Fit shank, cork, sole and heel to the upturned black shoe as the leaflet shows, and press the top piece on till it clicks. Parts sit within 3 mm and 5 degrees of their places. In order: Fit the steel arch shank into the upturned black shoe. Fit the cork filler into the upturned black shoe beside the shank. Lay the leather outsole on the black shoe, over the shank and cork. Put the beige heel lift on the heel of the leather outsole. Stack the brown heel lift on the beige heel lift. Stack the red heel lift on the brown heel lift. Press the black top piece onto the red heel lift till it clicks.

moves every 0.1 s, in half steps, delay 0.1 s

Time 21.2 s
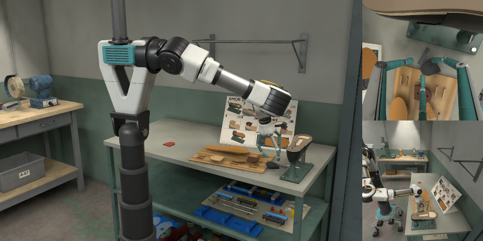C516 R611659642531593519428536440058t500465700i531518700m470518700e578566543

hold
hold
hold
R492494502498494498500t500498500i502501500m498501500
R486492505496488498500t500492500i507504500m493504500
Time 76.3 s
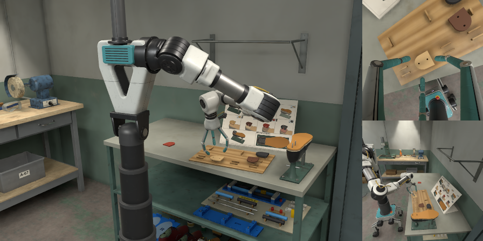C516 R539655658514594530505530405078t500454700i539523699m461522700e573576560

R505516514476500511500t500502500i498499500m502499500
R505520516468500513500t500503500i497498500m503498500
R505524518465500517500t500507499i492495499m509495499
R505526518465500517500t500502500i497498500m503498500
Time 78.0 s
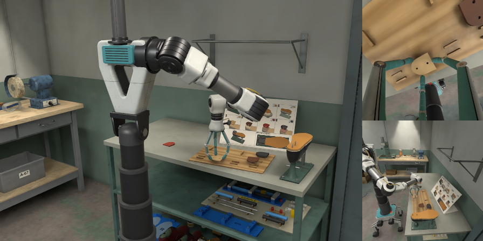C516 R541667661500600500503500400058t500465699i530517700m469518699e567580577

Rt500499500i499500500m504498500
Rt500503499i494497498m505497499
Rt500507498i491495497m508495498
Rt500507499
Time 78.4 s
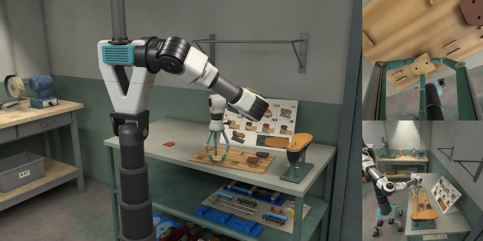C516 R541666661500600500503500400049t500469698i525515698m473515699e568580577

R498498500t500507499i492495498m508495498
R498492500t500508499i490494498m510495498
R498484500t500509499i489493498m511494498
R496474500t500510498i487492497m513493497
R496468500t500511498i485491496m514491496
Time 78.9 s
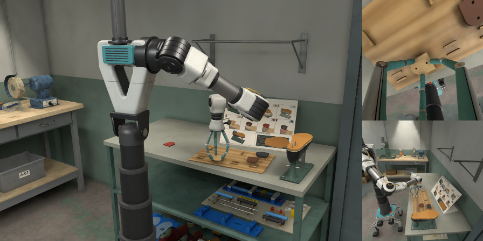C516 R541665661500600500503500400048t500469699i525515699m473516699e568579577

R496474500
R498484500
hold
R498496498
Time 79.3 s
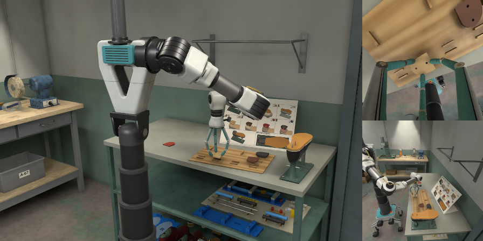C516 R541662661500600500503500400048t500469699i525515699m473516699e569578577

hold
hold
R498484498
R502468496502498498500
R510446488510494494500
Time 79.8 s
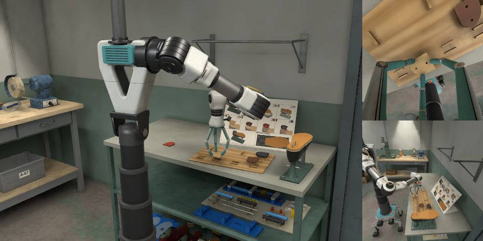C516 R541660661500600500503500400048t500469699i525515699m473516699e569578577

R521434477520486489500
R531430467529482483500
R537436461531478477500
R538446459531478473500
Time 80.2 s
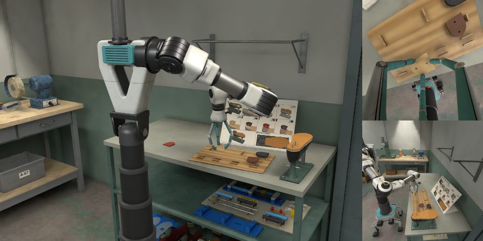C516 R547649657508599515513514402048t500469699i525515699m473516699e576571565

R538454459529478471500
R538458459525478469500
R540462459523476467500
R542464460519476465500
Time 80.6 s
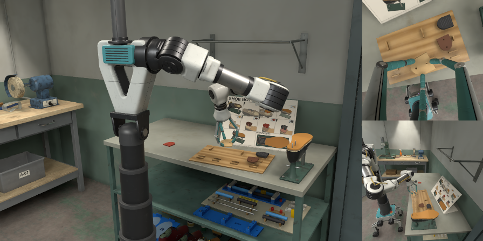C516 R555641652522592533529526408048t500469699i525515699m473516699e580563550

R544466460515476465500
R548466458507474464500
R554464456499472464500
R558464454489472466500
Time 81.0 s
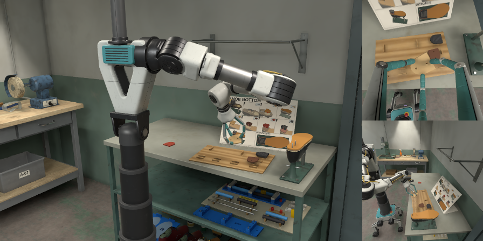C516 R564635645535584543548523416048t500469699i525515699m473516699e582554539

R562464452483472469500
R566464452477470471500
R566466452475470473500
R566468452473470475500
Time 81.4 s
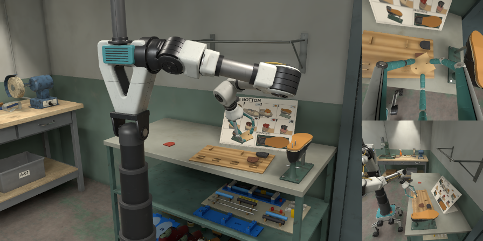C516 R576630637542581540565504424048t500469699i525515699m473516699e582545531

R566470452473470475500
R566470452473470477500
R568470450471470481500
R566472452468472489500
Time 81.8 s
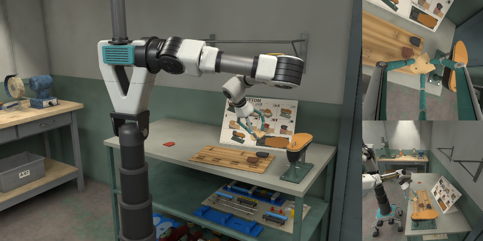C516 R588625629546581535577483438048t500469699i525515699m473516699e582536524

R566474456466472499500
R564476460464474509500
R561476464463474517500
R561478464465476521500
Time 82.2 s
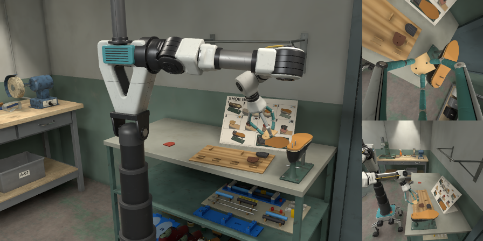C516 R600622621540589524586474455048t500469699i525515699m473516699e581530520

R559480466469476525500
R559482466471476527500
R561484464473476531500
R565488462475476533500
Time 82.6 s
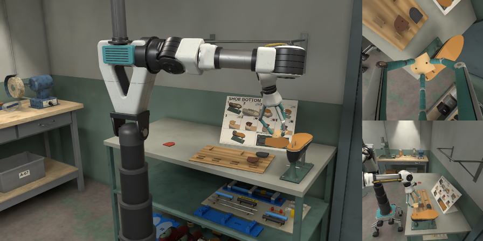C516 R609620615523597511594481472048t500469699i525515699m473516699e581530520

R568492458479476533500
R564498460483478529500
R555506464487482524500
R537514473493488516500
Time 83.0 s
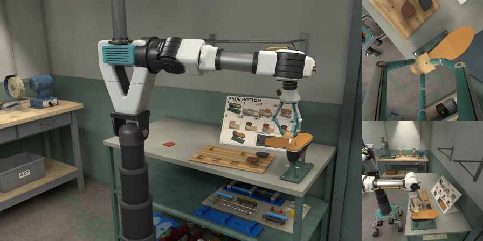C516 R620620607504600502599497486048t500469699i525515699m473516699e582533525

R519520485496492508500
R504514492
hold
hold
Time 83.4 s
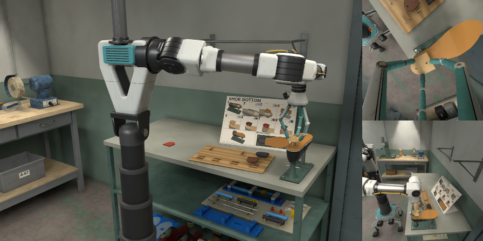C516 R622623605500600500599500489048t500469699i525515699m473516699e583535526

hold
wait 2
R496500500
R496502500
R496508500
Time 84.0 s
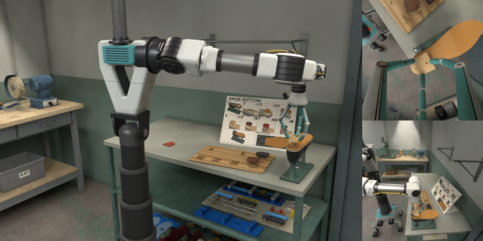C516 R622623605500600500599500489048t500469699i525515699m473516699e583535526

R498510498
R498512498
R496510498
R496510500
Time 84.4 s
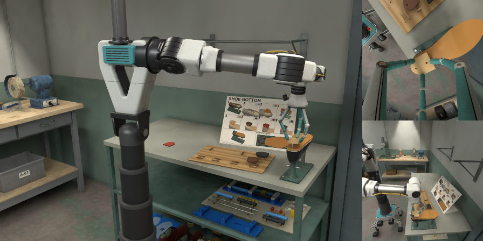C516 R622625605500600500599500489048t500469699i525515699m473516699e583536527

R496510500
R498512500
R498512500
R496512498
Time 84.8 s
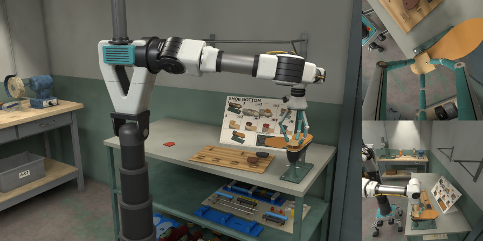C516 R622628605500600500599500489048t500469699i525515699m473516699e583537527

R496510498
R496510500
R496510500
hold
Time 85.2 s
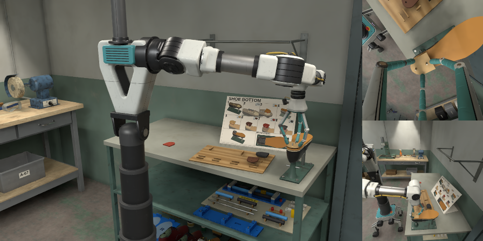C516 R622630605500600500599500489048t500469699i525515699m473516699e583537527

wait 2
Rt500510497i487492496m513492496
Rt500505499i493496498m507496498
Rt500496500i504502500m498501500
Rt500492501i509505501m493504501
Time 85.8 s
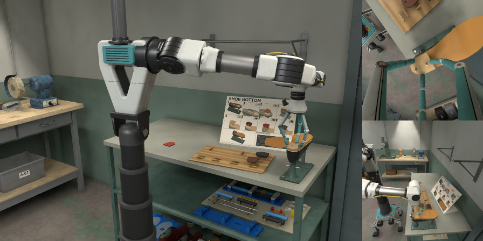C516 R622631605500600500599500489048t500469699i525515699m473515699e583537527

Rt500490501i511506501m492505501
Rm492505501
Rt500498500i503501500m497502500
Rt500501500i500499500m500500499
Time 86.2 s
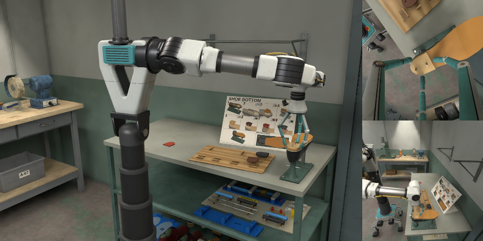C516 R622631605500600500599500489069t500459700i535521700m465520700e583537527

Ri499499500m501499500
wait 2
R496484502502500498500t500499500i501501500m499501500
R492472504504500494500t500494500i505503500m495503500
R484458511507498482500
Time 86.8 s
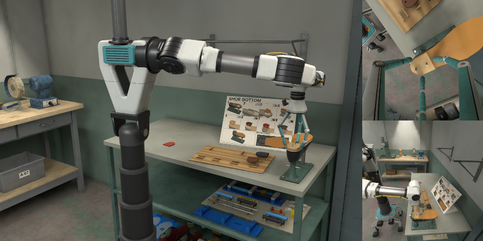C516 R622629606501600501599499489071t500458700i536521700m464521700e582537527

R471454517511498470500
R461460527515496463500
R457472530518496459500
R455488534520496459500
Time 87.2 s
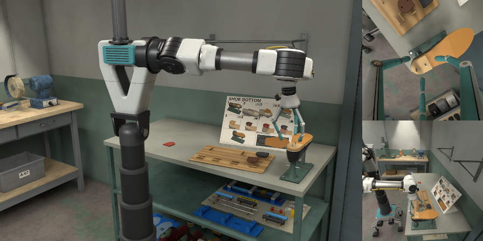C516 R619623610520598509598480490078t500455700i539522700m461523700e581530520

R455500534522496459500
R453510536522494459500
R453516538523492461500
R444528548521490467500
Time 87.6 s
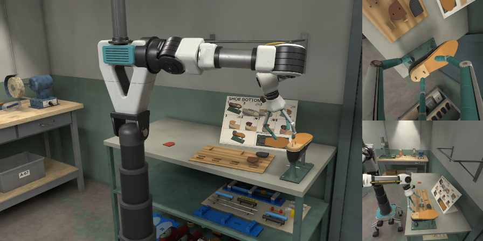C516 R613623617543588522590459489078t500454700i539523700m461523700e580528518

R440540560519488475500
R433554572515486485500
R429566577508484494500e514564557
R429574579502482506500
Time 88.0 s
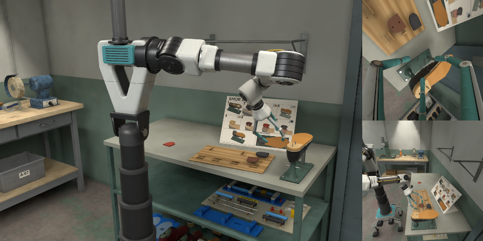C516 R603632629550580533586450492078t500454700i539523700m461523700e582537524

R433574580495482516500
R437572578489484526500
R441568574483486531500
R447560568481488529500
